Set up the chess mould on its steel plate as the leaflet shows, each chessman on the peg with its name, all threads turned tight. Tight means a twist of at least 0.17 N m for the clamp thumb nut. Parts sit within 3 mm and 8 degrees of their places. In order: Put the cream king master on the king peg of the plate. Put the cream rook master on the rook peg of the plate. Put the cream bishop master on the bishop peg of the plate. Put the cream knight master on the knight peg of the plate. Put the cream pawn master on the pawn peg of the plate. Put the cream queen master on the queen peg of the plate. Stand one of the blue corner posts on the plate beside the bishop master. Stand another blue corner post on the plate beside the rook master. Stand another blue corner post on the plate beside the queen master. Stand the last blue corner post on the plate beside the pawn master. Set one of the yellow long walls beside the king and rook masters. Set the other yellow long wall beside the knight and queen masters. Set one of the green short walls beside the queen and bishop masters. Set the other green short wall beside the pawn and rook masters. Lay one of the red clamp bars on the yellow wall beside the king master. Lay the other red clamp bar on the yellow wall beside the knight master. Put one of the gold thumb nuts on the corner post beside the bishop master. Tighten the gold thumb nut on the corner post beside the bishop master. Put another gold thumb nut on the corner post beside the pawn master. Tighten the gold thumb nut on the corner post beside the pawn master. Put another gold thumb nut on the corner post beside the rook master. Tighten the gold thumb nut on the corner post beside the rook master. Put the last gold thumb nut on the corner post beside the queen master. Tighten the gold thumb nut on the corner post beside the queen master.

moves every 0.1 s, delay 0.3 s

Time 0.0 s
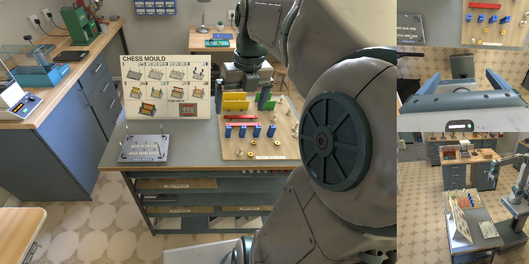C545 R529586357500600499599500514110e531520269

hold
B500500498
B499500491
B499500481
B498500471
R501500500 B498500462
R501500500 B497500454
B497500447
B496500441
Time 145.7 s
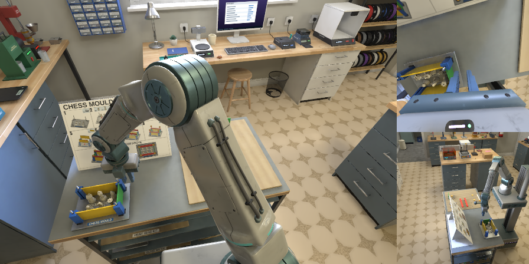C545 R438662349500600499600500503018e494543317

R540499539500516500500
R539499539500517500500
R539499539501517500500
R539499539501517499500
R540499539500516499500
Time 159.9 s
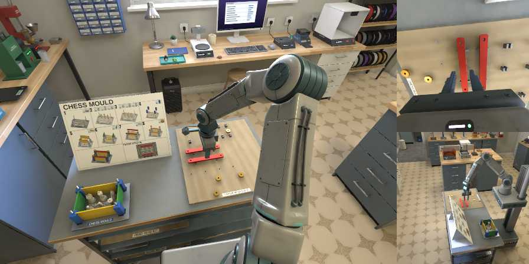C545 R510674388500600499479501598032e550554340

R500513501501500499500
R500517501
R500517500
R500514500
R501510500
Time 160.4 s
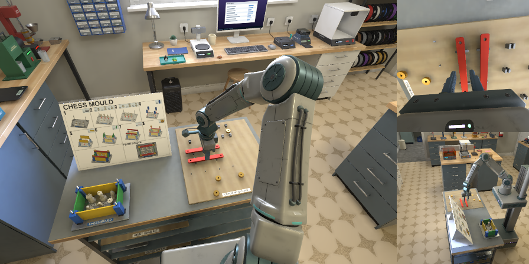C545 R510677388501600500480500598032e549555341

R500505500
hold
hold
hold
R500500500500500500468
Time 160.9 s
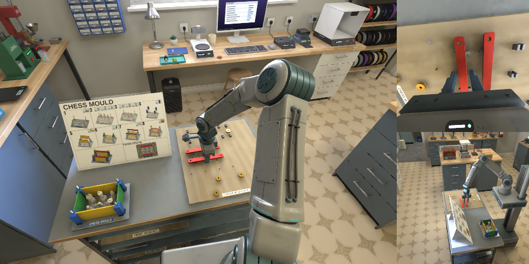C545 R510683388501600500480500598032e548558344

hold
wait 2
R500494499
R498483499
R488477495
R471478488
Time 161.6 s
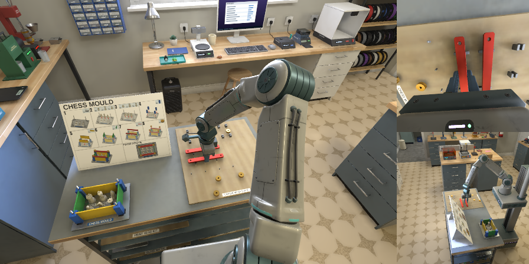C545 R510683388501600500480500598019e548559344

R457482482
R450486480
R450489479e474496497
R450489479
R450489479
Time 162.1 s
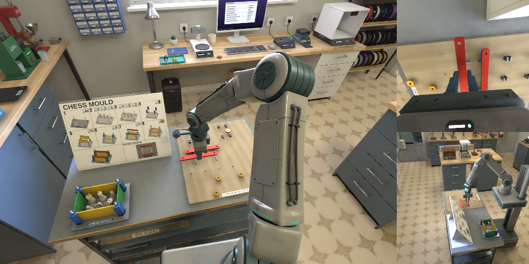C545 R499673383501600500480500598019e542552339

R449489480
R449490479
R449490479
R450489479
R450489479
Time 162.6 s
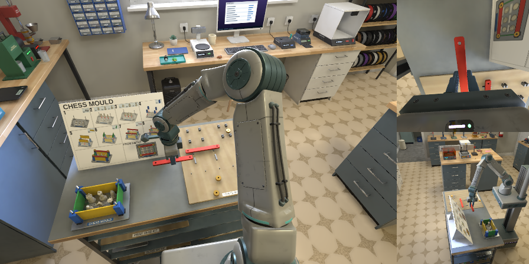C545 R472667372501600500480500598019e527550337

R450489479
R450490480
R450490479500499501500
R450489479e471510497
R450489479
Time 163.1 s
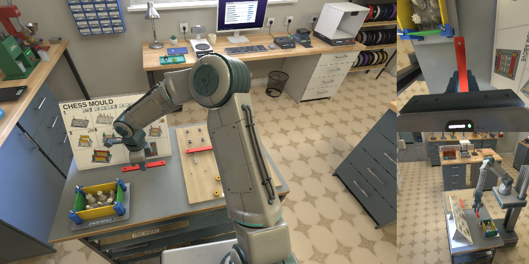C545 R444661361501600500480500598019e510551335

R450489479
R455494481
R463503484
R476511490
R489515496
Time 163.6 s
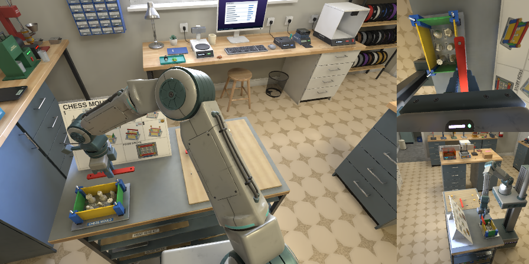C545 R417656350501600500479500598019e493556332

R498512500
R502506501
R501501500
hold
hold
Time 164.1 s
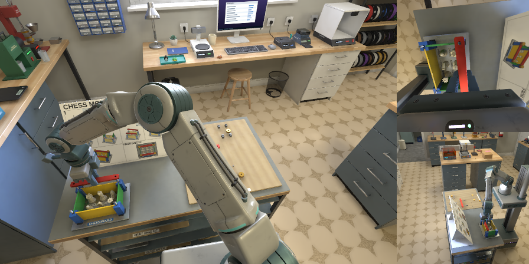C545 R406661346501600500479500598019e483563331

R500502500
R500505500499501500500
R500507500
R500507501
R500509500
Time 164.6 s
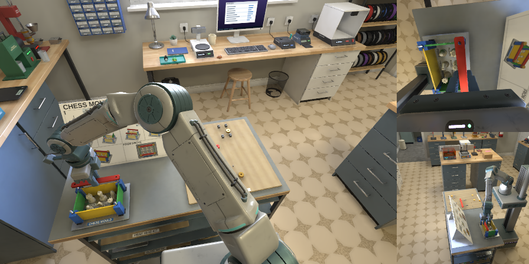C545 R406662346501600500479500598019e483563331

R501511500
R501510500
R500508500
R500504500
hold
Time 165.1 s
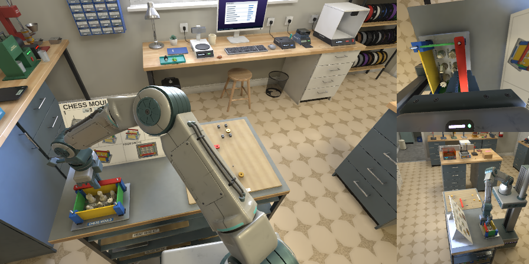C545 R406667346501600499480501598019e482566332

hold
R500501500
R500500500500500500510
R500500500500500500507
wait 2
R500498500
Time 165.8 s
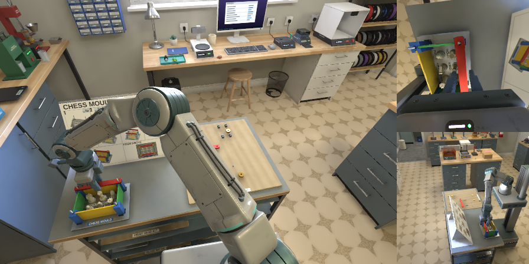C545 R406668346501600499480501598029e482566332

R501488500
R504478501
R517476509
R532480518500500500506
R542488524e535483509
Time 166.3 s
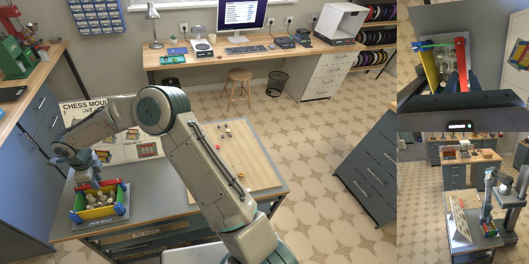C545 R407665346501600499480501598026e482565332

R546495526e536487511
R547500527
R547500527
R547500526
R547500526
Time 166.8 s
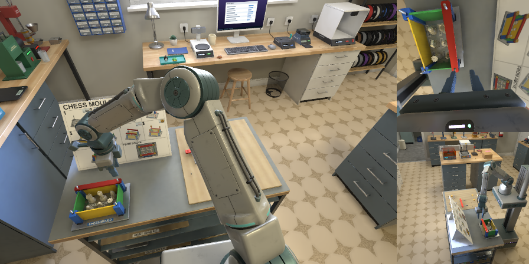C545 R425658357500600500480501598032e497556334

R547500527
R547500527
R547500527
R546500526
R546500526e530500504
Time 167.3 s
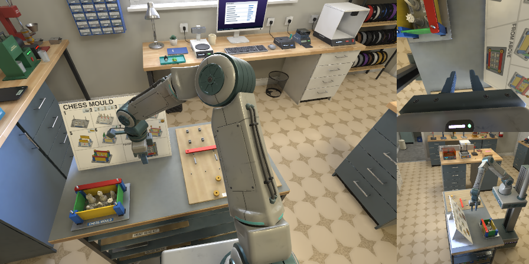C545 R451658371500600499480501598032e514551337

R547500527e530502504
R548500527e528502503
R547500526e526503502
R546500526500500499500e526504502
R546501526
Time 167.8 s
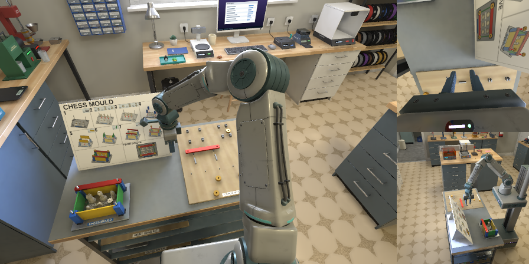C545 R478658386500600499479501598032e533550338

R544507525
R540515522
R528525516
R516531510
R507529504
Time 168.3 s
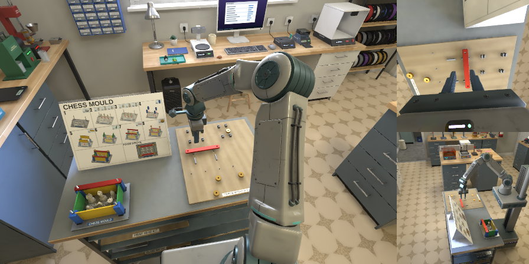C545 R500660399501600499480501598032e544553340

R502520501
R500510499
hold
hold
hold
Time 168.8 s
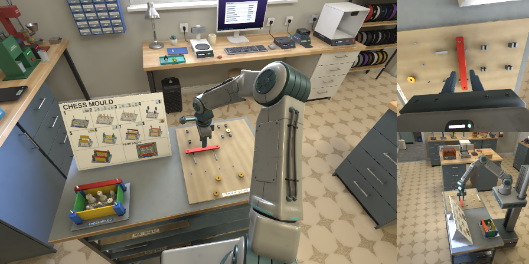C545 R507673402501600499480501598032e547561346

R500507500
R499514499
R499518499501500499500
R500517499
R500514499
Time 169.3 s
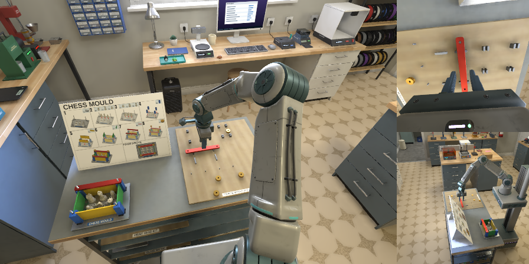C545 R506676402501600499479501598032e547562347

R501510501
R501505501
R500501500
hold
hold
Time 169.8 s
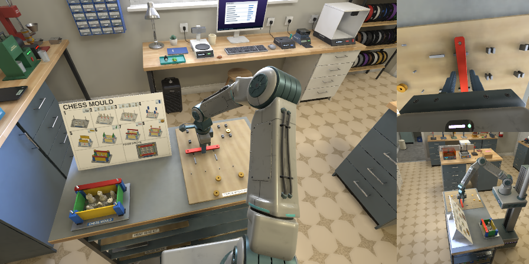C545 R506683402502600500479500598032e545565349

R500500500500500500468
hold
hold
hold
R500498500
R499488500
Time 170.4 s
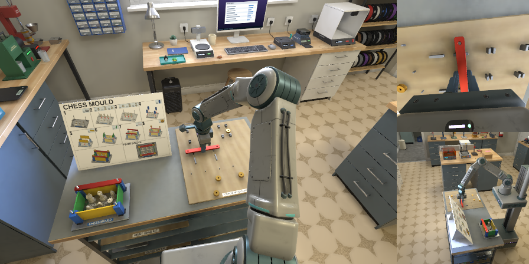C545 R506683402502600500479500598019e545565349

R497477498
R489468490e501481486
R478465481
R467473472
R459484466
R457492464
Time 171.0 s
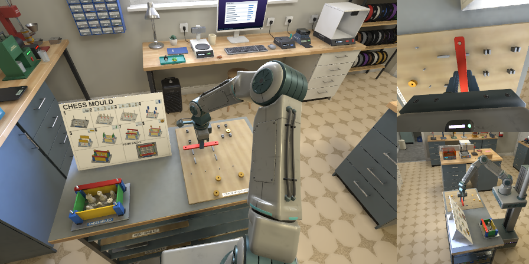C545 R503672399502600500480500598019e545560345

R457493464499500501500
R457493464
R457492464
R457492464
R457493464
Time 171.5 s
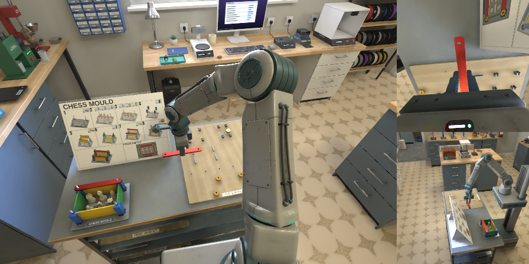C545 R481665381501600500480500598019e534550338

R457493464
R457493464e475497493
R457493464
R457493464
R457493464
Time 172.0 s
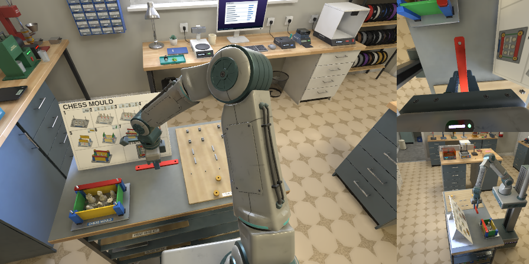C545 R458661362502600500479500598019e520546333

R457492464
R457493464
R457493464
R457493463499500501500
R459494465
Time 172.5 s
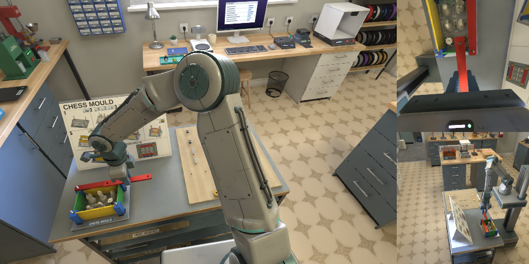C545 R435657342502600500480501598019e505546328

R465501470
R473509477
R485514487
R495515496e492510504
R500510500
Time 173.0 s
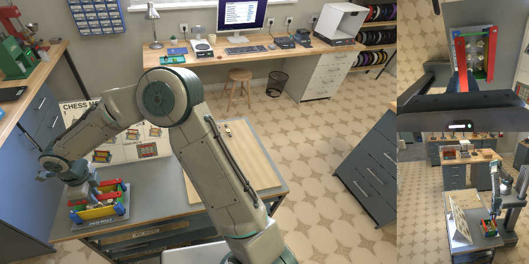C545 R414656325501600499480501598019e489550323

hold
hold
hold
R501502500501499500500
R500505500501499499500
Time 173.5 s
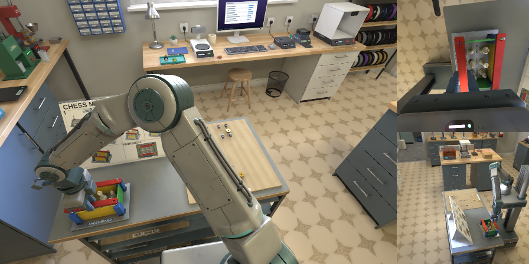C545 R411661323501600499480501598019e484554323

R500506500
R500507500
R501509500
R501511500
R501511500
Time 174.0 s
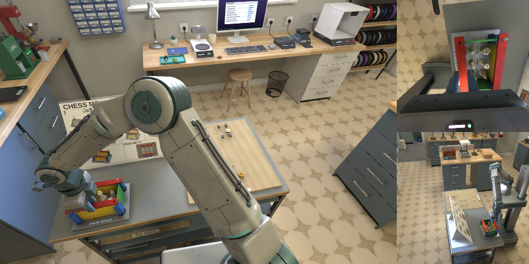C545 R411663323502600500479500598019e483555323

R500508500
hold
hold
R500501500
R500500500500500500510
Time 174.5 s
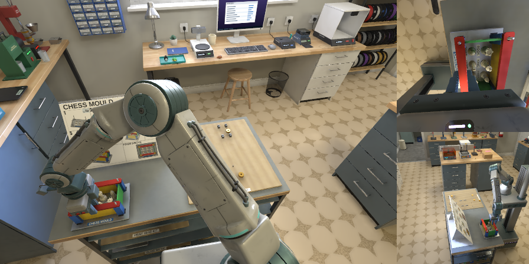C545 R411668323502600500479500598019e481557324

R500500500500500500507
hold
hold
R501498500
R501489500
R505480501
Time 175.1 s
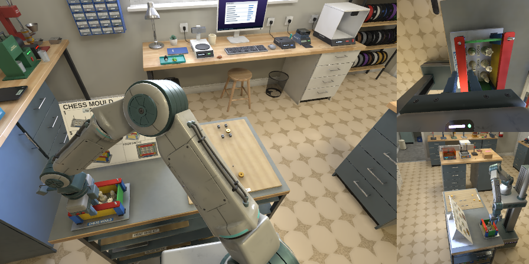C545 R411668323502600500479500598026e481557324

R521480504500501500500
R539488508500502500509
R549496510500502500500
R552502511499502500500
R552504511499503500500e534484501
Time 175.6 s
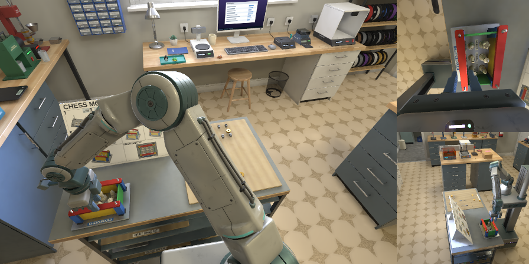C545 R420660324502600500480500598034e490549322

R552503511500503500500e533485499
R552503510500502499500
R552504510500502499500
R552504511500503500500
R552503511500503500500
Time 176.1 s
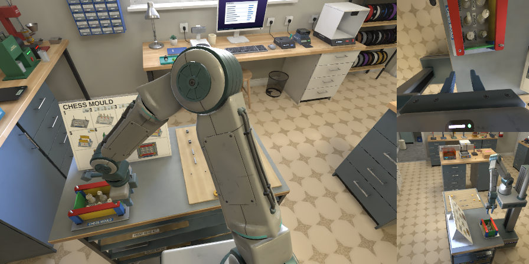C545 R448662330501600500484500599035e508540321

R552503511500502499500
R551504511500502499500
R551504511500503500500
R552503511500503500500
R553503510
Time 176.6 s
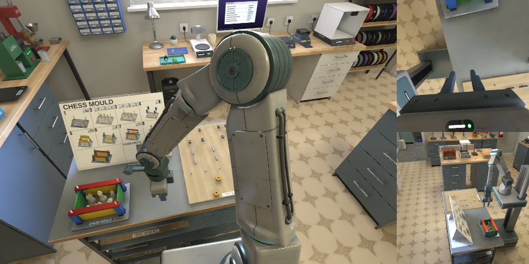C545 R476664336502600500489501599035e523534317

R552503511500502499500
R552504511500503499500
R551504511500503500500
R546507509500502500500e525502499
R538510508e520505504
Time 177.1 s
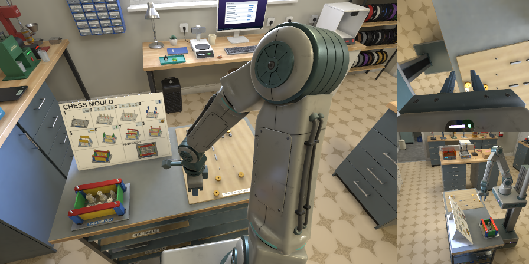C545 R503666341502600499494501600035e537531313

R523513505500501499500e509506510
R508514502
R501510500
hold
hold
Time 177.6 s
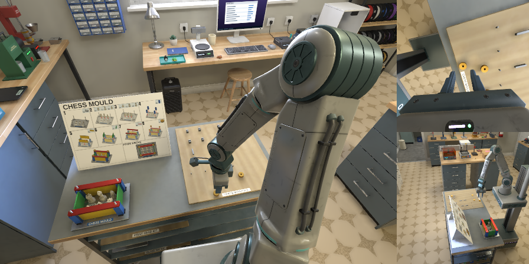C545 R519672345501600499496501600035e545534316

hold
R499508500
R499516500
R499520500501500500500
R500520500
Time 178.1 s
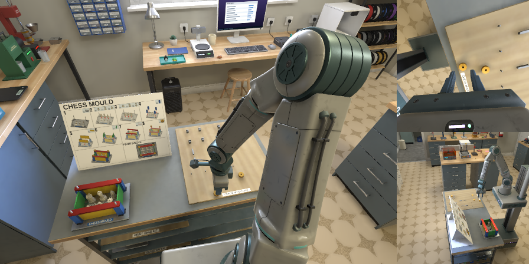C545 R519674345502600499496501600035e544535319

R500516499
R500512500
R500506500
hold
hold
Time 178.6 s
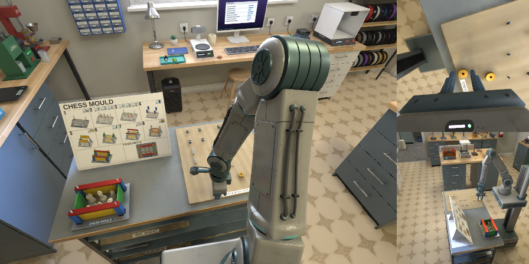C545 R519683344502600500496500600035e536540327

hold
R500500500500500500465
hold
hold
hold
R500498500
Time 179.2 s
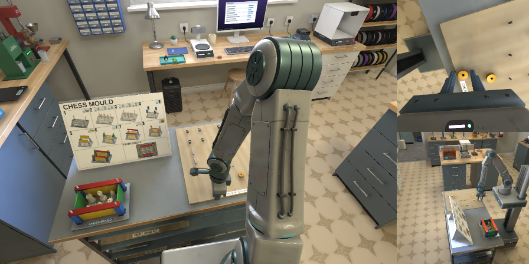C545 R519684344502600500496500600030e536540327

R500490500
R497481500500497500500
R483476500500484500500
R466476502499469500500
R454481503499458500500
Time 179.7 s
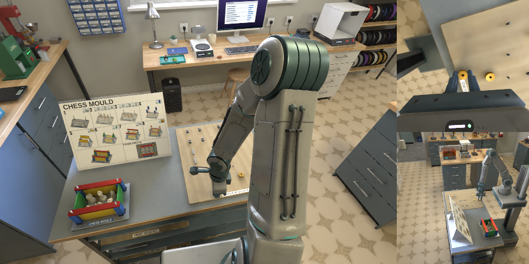C545 R519681344502600500496500600022e537539325

R449485503499453501500
R447487502499451501500
R446488502499450500500
R446488503499450500500
R447488503499451501500e493521525
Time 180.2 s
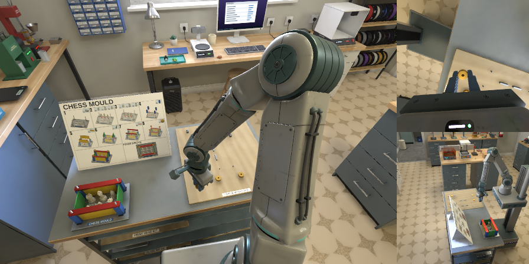C545 R495669346501600500428501569022e540538324

R448487502499451501500e491523526
R447487502500451501500e485524526
R447487502500451500500e480525525
R447488502500450500500
R447488503500450501500
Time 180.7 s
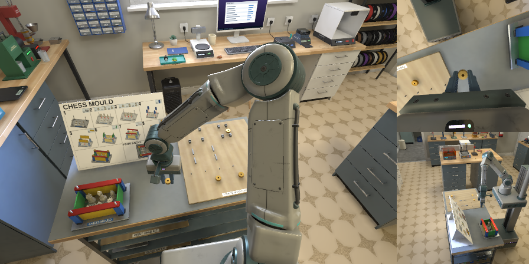C545 R470663347501600499400501493022e536547335

R447487503499451501500
R447487502499451501500
R449489502500452501500
R457497502500459500500
R468506501500469500500e473525507
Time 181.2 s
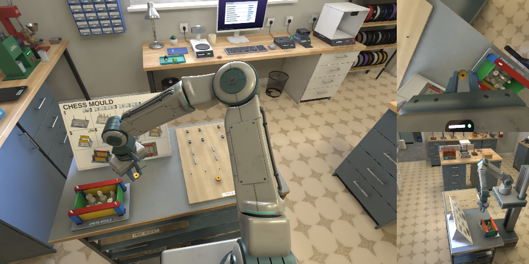C545 R438655349501600499453500412022e519564348

R482513501500483501500e485520506
R494515501e494512504
R501510500e499504502
Re500501501
hold
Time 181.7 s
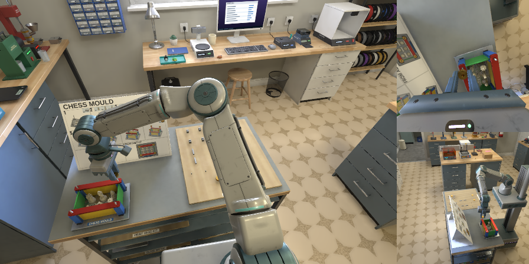C545 R424658350501600499498499400022e508575352

R500499500500500500500
R500500500
R500503500
R499506500
R499506500501500500500
R500506500
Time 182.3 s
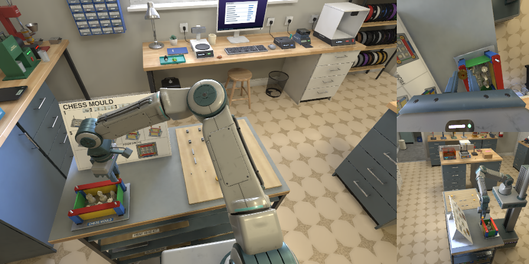C545 R424660350501600500498500400022e508575352

R501507500
R500507500
R500504500
hold
hold
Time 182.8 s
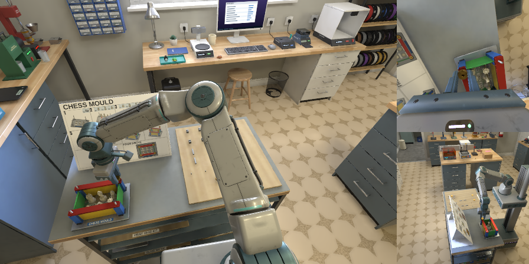C545 R424664350501600500498500400022e507577352

R500501500500521500500
R500501500500542500500
R500500500500551500500e496489493
R500500500500551501500
R500500500500551501500
R500500500500551500500
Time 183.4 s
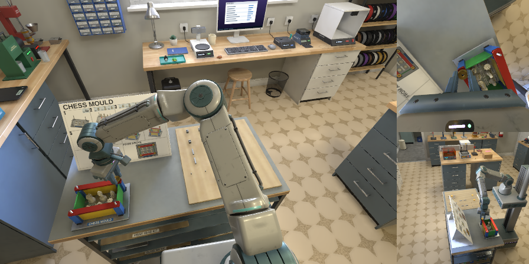C545 R423664350501600500469500405022e505574351

R500499500500551500500
R499499500500552500500e493488490
R499499500500552500500
R499499500500551500500
R499499500500551500500
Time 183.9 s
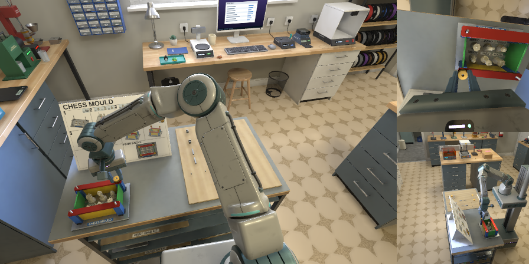C545 R424664350500600500405500470022e503567346

R499499501500548500500
R499499501501530500500
R499498501501511500500
hold
hold
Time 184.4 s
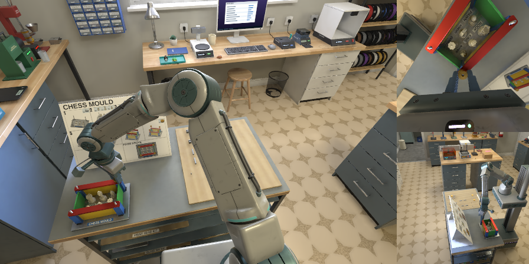C545 R424664350500600500420501560022e499561339

R500499501500520501500
R500499501500542501500e495493491
R500499501500550500500
R500499501500551500500
R500499501501551500500
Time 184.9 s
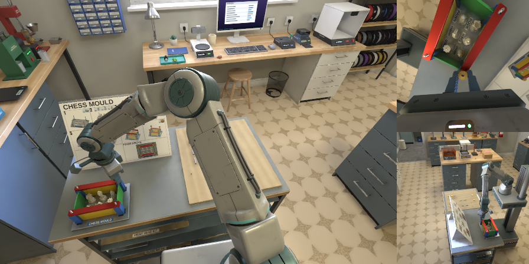C545 R424664349500600500441500581022e497558336

R500499501500551500500
R500499501500552500500
R501499501501552500500
R501499501500551500500e492493487
R501499501500551500500
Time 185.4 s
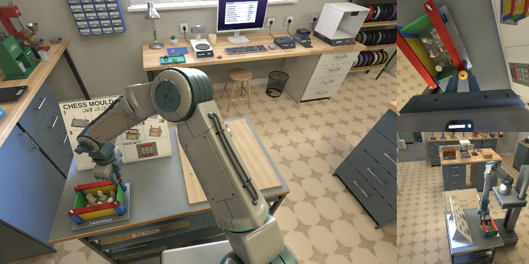C545 R424664349500600500523500597022e493554330

R501499501501551500500
R501499502501548500500
R501499502500530500500
R501499502500511500500
hold
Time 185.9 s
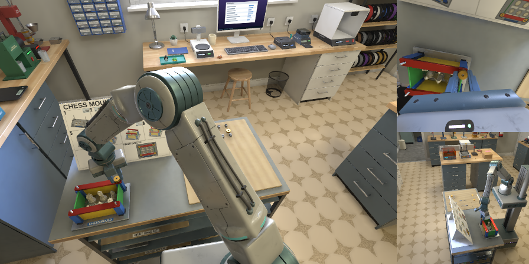C545 R424664349500600500593500538022e487551322

hold
R501499501501520500500
R500500500501542500500
R500500500500550500500e491498488
R500500500500551501500
